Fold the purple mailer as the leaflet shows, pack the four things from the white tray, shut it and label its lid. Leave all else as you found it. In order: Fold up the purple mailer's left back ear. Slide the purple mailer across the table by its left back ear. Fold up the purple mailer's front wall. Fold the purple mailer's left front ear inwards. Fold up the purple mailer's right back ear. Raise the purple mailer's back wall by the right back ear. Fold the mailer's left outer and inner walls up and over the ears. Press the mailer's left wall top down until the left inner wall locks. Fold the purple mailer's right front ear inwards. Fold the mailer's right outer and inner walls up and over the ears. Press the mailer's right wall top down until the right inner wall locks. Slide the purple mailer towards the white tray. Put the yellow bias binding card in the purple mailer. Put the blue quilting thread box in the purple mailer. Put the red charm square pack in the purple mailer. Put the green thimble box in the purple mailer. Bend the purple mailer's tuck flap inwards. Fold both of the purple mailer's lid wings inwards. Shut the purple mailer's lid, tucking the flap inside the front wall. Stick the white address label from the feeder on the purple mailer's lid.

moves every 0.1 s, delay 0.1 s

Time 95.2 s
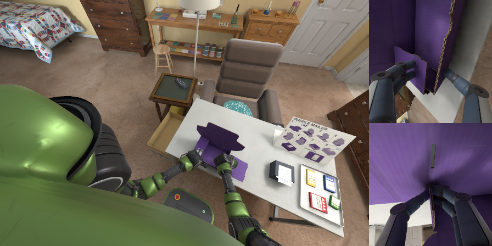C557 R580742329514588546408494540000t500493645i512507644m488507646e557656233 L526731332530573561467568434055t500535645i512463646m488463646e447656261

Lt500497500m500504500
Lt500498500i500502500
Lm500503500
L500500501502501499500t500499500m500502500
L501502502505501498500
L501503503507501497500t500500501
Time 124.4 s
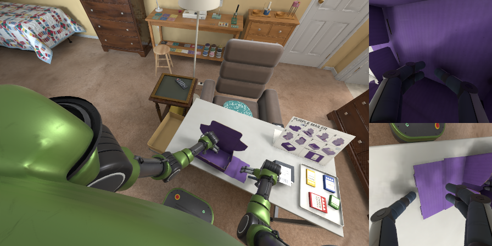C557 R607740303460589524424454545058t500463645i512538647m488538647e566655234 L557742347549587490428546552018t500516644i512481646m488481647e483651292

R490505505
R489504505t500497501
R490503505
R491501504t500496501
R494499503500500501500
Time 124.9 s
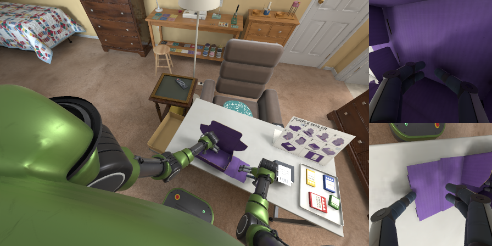C557 R605740305462589524424455546059t500462645i512538647m488538647e565656234 L557742347549587490428546552018t500516644i512481646m488481647e483650292

R495497502t500497501
R496495502499500500500
R496492502499500499500
R496489503t500501500
R495487503499500498500t500502500
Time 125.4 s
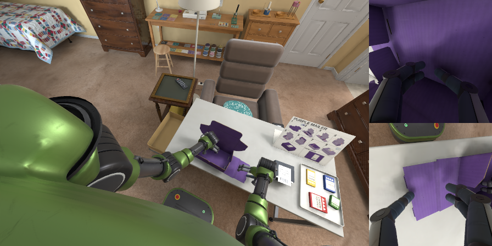C557 R603738305462590523423456546063t500458646i512538647m488538647e564656233 L557742346549587490428546552018t500516644i512481646m488481647e483650292

R494485505498500498500
R491485506497500497500
R489484508497500496500
R486485509497500495500
R484486511497500495500
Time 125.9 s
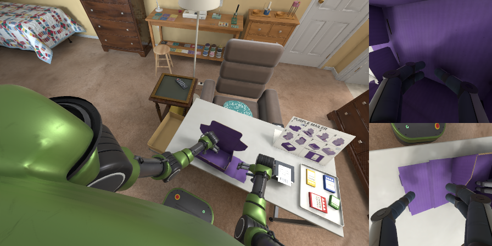C557 R600732307466592521422460547061t500460646i512538647m488538647e563656232 L557742346549587490428546552018t500516644i512481646m488481647e483650292

R482488512496500494500
R481491513496500493500
R480494513495500492500
R480496513495500493500
R480498513496500495500
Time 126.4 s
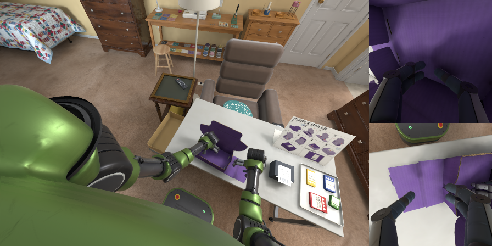C557 R593728311475596516418470549061t500460646i512538647m488538647e561656232 L557742346549587490428546552018t500516644i512481646m488481647e483650292

R482500512498500498500
R484501511501500501500
R486501510503500505500
R488502509505500508500
R490502507507500511500
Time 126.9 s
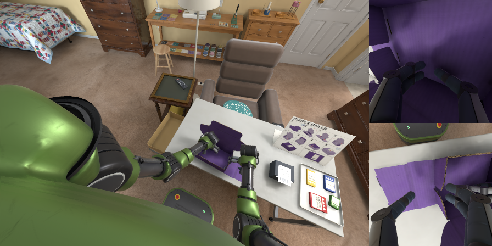C557 R587728315475596515418471549061t500460646i512538647m488538647e561656235 L557742346549587490428546552018t500516644i512481646m488481647e483650292

R492503506507500513500
R493503505508500513500
R495503503
R497502502503500505500
hold
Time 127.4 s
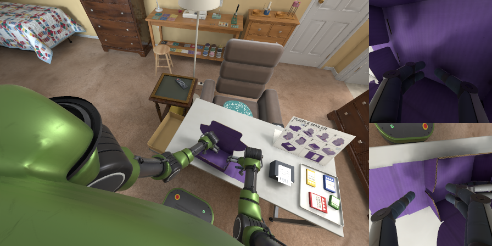C557 R583728317461589524424455546061t500460646i512538647m488538647e561656233 L557742346549587490428546552018t500516644i512481646m488481647e483650292

hold
hold
hold
R513500493
R527499485
R542503476
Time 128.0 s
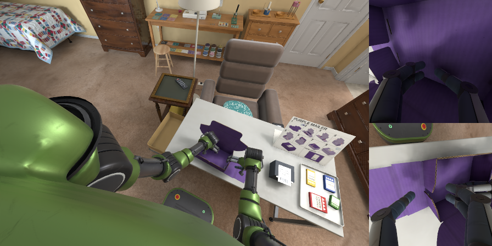C557 R584728317460588524424453546061t500460646i512538647m488538647e561656233 L557742346549587490428546552018t500516644i512481646m488481647e483650292

R550509471
R552517469
R548523471
R533525480
R518525489
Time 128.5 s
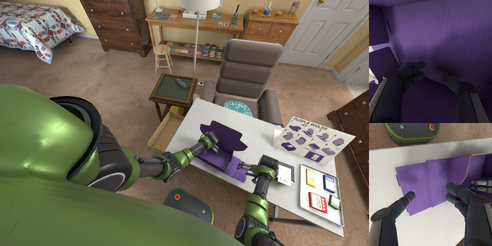C557 R602732306460588524425453546061t500460646i512538647m488538647e564656232 L557742346549587490428546552018t500516644i512481646m488481647e483650292

R506522497
R500518501
R498511502
hold
Rt500498500
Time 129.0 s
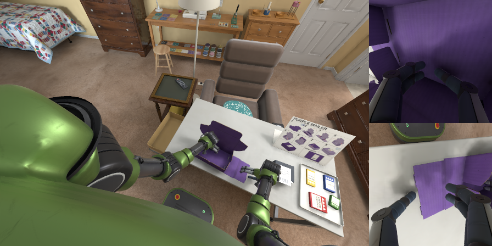C557 R607740303460589524424454546058t500463645i512538647m488538647e566655234 L557742347549587490428546552018t500516644i512481646m488481647e483650292

hold
R497505502t500497500
Rt500496501
R495505503
R492505505t500495501
R489505507t500495501
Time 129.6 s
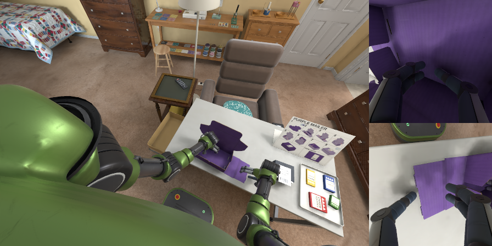C557 R607740304461589524424455546058t500463645i512538647m488538647e566655234 L557742347549587491428546552018t500516644i512481646m488481647e483650292

R487506507t500495501
R487505507t500495502
R488504506t500495502
R489503505t500495502
R491502504t500496501
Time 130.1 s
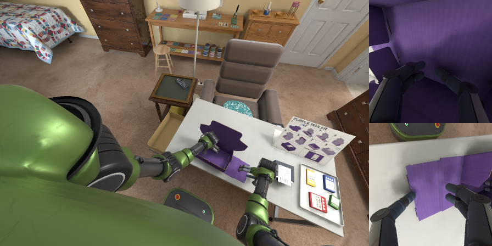C557 R604740306462589524423455546060t500461645i512538647m488538647e565656234 L557742347549587491428546552018t500516644i512481646m488481647e483650292

R492501503500500502500
R493499503500500501500
R494496502t500502500
R494493502499500500500t500504500
R495492502t500505500
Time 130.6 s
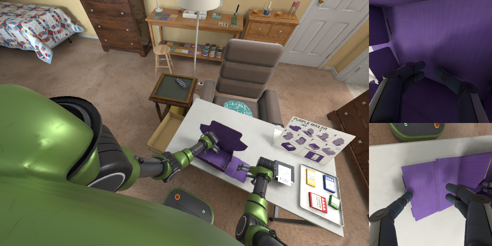C557 R602739306463590523423456546066t500455646i512538647m488538647e564656233 L557742347549587490428546552018t500516644i512481646m488481647e483650292

R496494503t500507500
Rt500508500
R497499502t500509499
Rt500510499
Rt500511499
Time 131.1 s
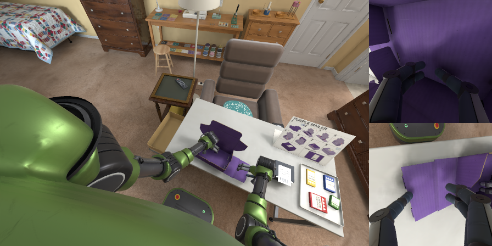C557 R602737306463590522423457547065t500456646i512538647m488538647e564656233 L557742347549587491428546552019t500517644i512481646m488481647e482650292

hold
R496498503500500500500t500511499
R494493505500499499500t500511499
R491488508499499498500t500512499
R487485510498499497500
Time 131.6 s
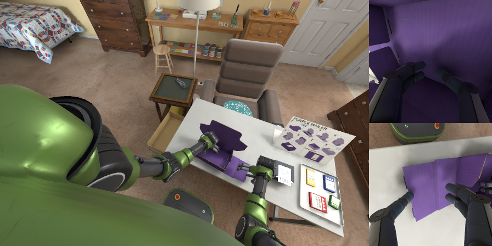C557 R602736306464591522422458547063t500458646i512538647m488538647e563656232 L557742347548587491428546552020t500518644i512481646m488481647e482650292

R485484511498500497500t500512499
R482485512498500496500t500513499
R480487513497500496500 Lt500532504
R477491515497499495500t500514499
R475494516497499495500t500515499
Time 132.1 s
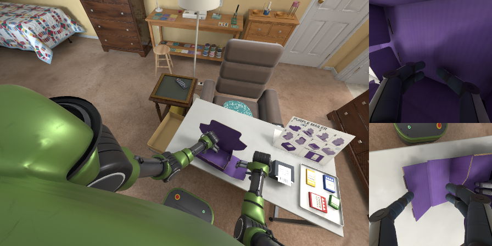C557 R598729309470594518420465548063t500458645i512538647m488538647e562656232 L557741347548587491428545552022t500520645i512481646m488481647e482651292

R474498517497499495500 Lt500531504
R474502517497499496500t500517499
R475506516t500516499 Lt500530504
R477509515501499503500t500514499
R481510513503500506500t500505501 Lt500529504
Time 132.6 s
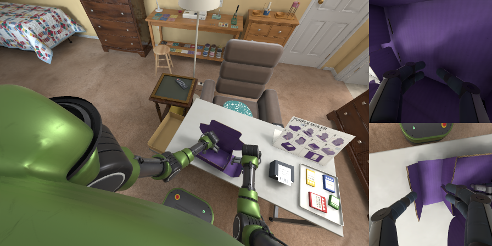C557 R590725314481597512416477550052t500469644i512538647m488538647e561656236 L557741348549587492428545553022t500520645i512481646m488481647e483650293

R485508510505500509500t500495503
R488506508507500511500t500488504
R491505506508500513500t500484504
R493506505508500514500t500481503
R495506503507500513500t500479503 Lt500530505
